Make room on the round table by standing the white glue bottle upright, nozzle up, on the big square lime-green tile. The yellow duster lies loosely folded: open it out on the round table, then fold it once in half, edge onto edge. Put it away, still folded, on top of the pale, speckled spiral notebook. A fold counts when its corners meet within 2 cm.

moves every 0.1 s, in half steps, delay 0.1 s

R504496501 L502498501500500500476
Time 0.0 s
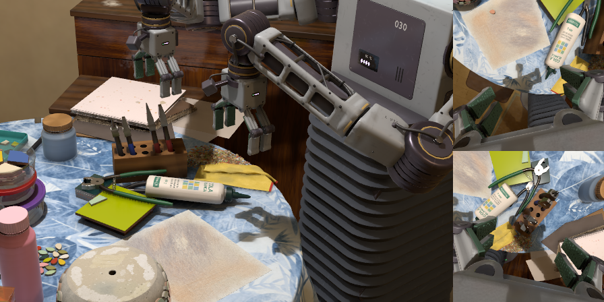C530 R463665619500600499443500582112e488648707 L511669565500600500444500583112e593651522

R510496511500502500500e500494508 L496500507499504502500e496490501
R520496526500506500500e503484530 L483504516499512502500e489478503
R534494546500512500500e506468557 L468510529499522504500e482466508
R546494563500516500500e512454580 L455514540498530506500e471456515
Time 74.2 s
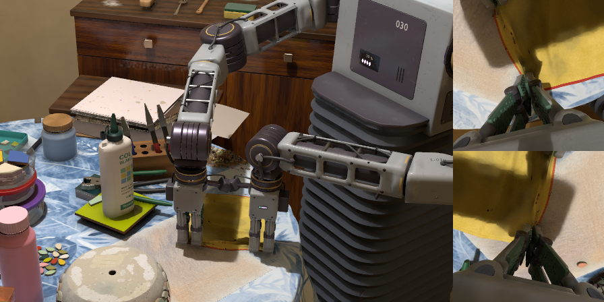C530 R485719548500600499486499401003e502650647 L524720545500600500515500599003e618654509

L502508501
hold
L502506501
hold
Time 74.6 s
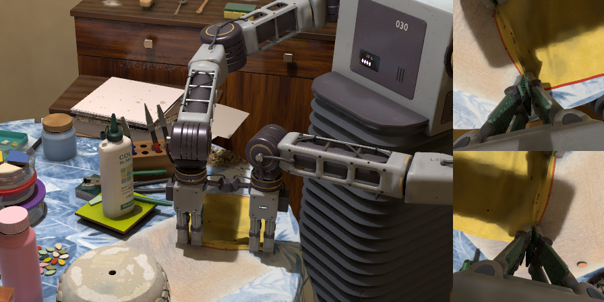C530 R485719548500600499486499401003e502650647 L524720545500600500515500599003e618654509

hold
L502508501
hold
L502506501
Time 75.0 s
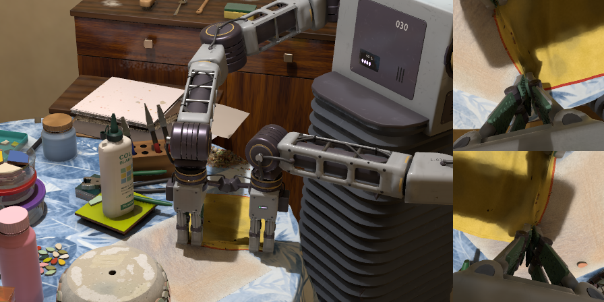C530 R485719548500600499486499401003e502650647 L524720545500600500515500599003e618654509

hold
hold
hold
hold
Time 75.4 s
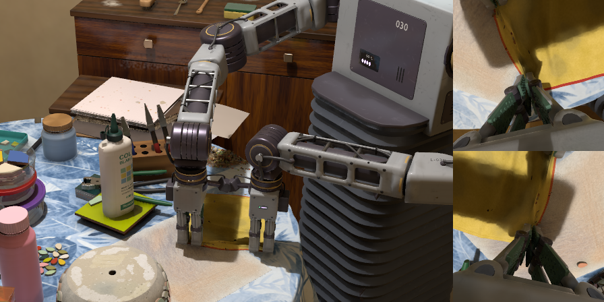C530 R485719548500600499486499401003e502650647 L524720545500600500515500599003e618654509

hold
hold
hold
hold
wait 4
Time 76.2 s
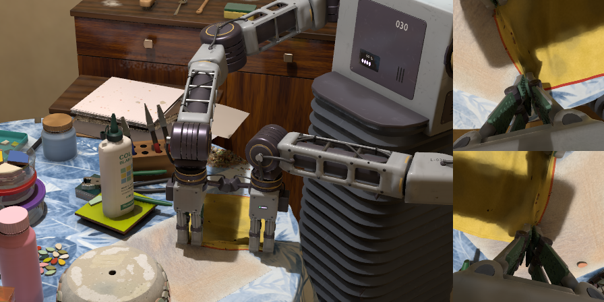C530 R485719548500600499486499401003e502650647 L524720545500600500515500599003e618654509

hold
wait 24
R502492509 L503494505
R502478517502500501500 L505480512
R502462525 L505462522
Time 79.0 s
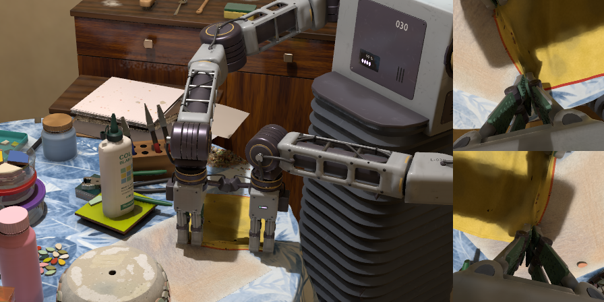C530 R485719548500600500486500401003e501650648 L524720545500600500515500599002e618654509

R506448534 L506450533
R506446549 L507446545
R507452560 L510452556
R508460566 L511458563
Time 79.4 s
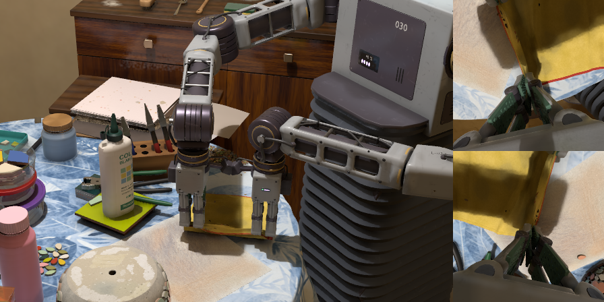C530 R486710555499600500486500401003e496647655 L525712551500600500515500599002e617652508

R507468568 L510466565500498500500
R509480570e478494562 L510478567
R509494570e481496557 L511494569
R510510567 L512512565
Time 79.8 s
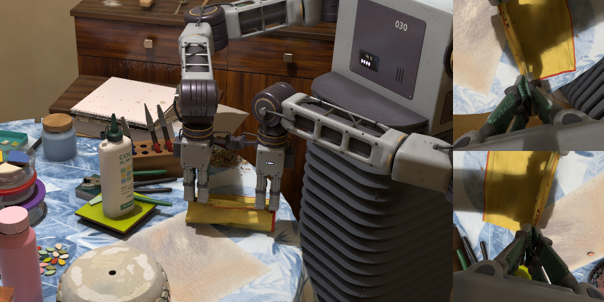C530 R488704568499600500486500401003e490646669 L527705564499600500514500599002e613651510

R509524562 L511524561
R508532558 L511532554e475514516
R507534553 L510532550
R505530545 L508530541
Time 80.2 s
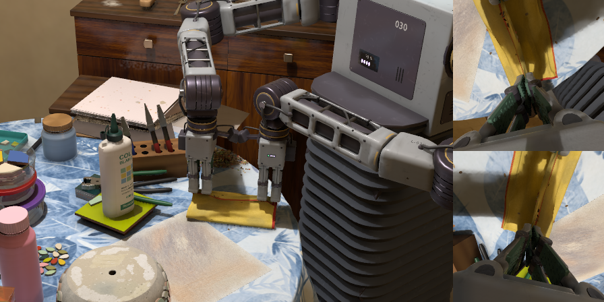C530 R489707580499600500486500401003e488647682 L529708575500600500514500599002e608654513

R504524532 L507524529
R503520521 L505518520
R503514513 L505512514
R502506509 L504506507
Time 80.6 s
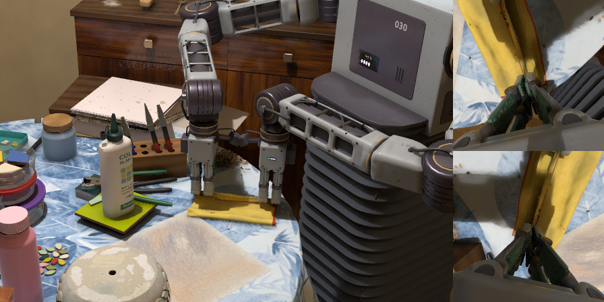C530 R490714588500600500486500401003e488650688 L530715583500600500514500599002e605657515

hold
hold
hold
hold
